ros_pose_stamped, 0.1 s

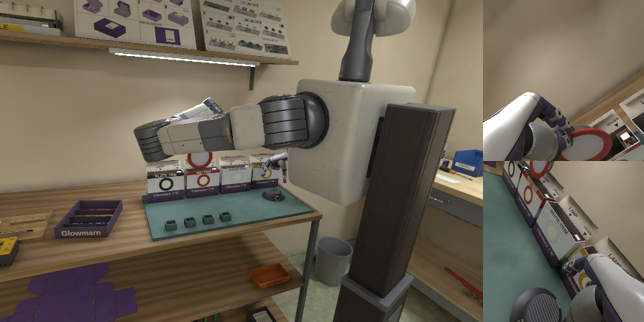R 497 -266 107, 3 9 -100, 94 33 6, 96, tips 15 -9 124, 24 102 126, 6 103 125, -10 40 66, -22 39 59. L 668 29 259, 24 -7 -97, -93 26 -24, 0, tips 14 -40 124, 24 -52 126, 6 -53 125, -10 -42 56, -22 -41 51. Camera -304 657 564, 71 -63 -31, -65 -76 7
right_pose: {position: {x: 0.4967, y: -0.2656, z: 0.1073}, orientation: {x: -0.576, y: -0.816, z: -0.045, w: 0.014}}
right_gripper: {position: 0.0960}
right_thumb: {thumb_x: 0.0146, thumb_y: -0.0087, thumb_z: 0.1238}
right_index: {index_x: 0.0238, index_y: 0.1021, index_z: 0.1255}
right_middle: {middle_x: 0.0059, middle_y: 0.1026, middle_z: 0.1252}
right_ring: {ring_x: -0.0097, ring_y: 0.0400, ring_z: 0.0660}
right_little: {little_x: -0.0217, little_y: 0.0389, little_z: 0.0591}
left_pose: {position: {x: 0.6684, y: 0.0294, z: 0.2586}, orientation: {x: -0.600, y: 0.791, z: -0.098, w: 0.075}}
left_gripper: {position: 0.0000}
left_thumb: {thumb_x: 0.0144, thumb_y: -0.0403, thumb_z: 0.1239}
left_index: {index_x: 0.0239, index_y: -0.0521, index_z: 0.1258}
left_middle: {middle_x: 0.0055, middle_y: -0.0530, middle_z: 0.1246}
left_ring: {ring_x: -0.0100, ring_y: -0.0419, ring_z: 0.0563}
left_little: {little_x: -0.0217, little_y: -0.0413, little_z: 0.0509}

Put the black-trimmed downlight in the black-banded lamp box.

right_pose: {position: {x: 0.4944, y: -0.2821, z: 0.0893}, orientation: {x: -0.591, y: -0.807, z: -0.004, w: 0.000}}
right_thumb: {thumb_x: 0.0145, thumb_y: -0.0087, thumb_z: 0.1237}
right_index: {index_x: 0.0238, index_y: 0.1021, index_z: 0.1257}
right_ring: {ring_x: -0.0097, ring_y: 0.0400, ring_z: 0.0662}
right_little: {little_x: -0.0215, little_y: 0.0389, little_z: 0.0591}
left_pose: {position: {x: 0.6707, y: 0.0297, z: 0.2586}, orientation: {x: -0.602, y: 0.789, z: -0.098, w: 0.075}}
left_thumb: {thumb_x: 0.0212, thumb_y: -0.0780, thumb_z: 0.1009}
left_index: {index_x: 0.0169, index_y: -0.0281, index_z: 0.1128}
left_middle: {middle_x: 0.0045, middle_y: -0.0360, middle_z: 0.1146}
left_ring: {ring_x: -0.0100, ring_y: -0.0429, ring_z: 0.0553}
left_little: {little_x: -0.0213, little_y: -0.0413, little_z: 0.0509}
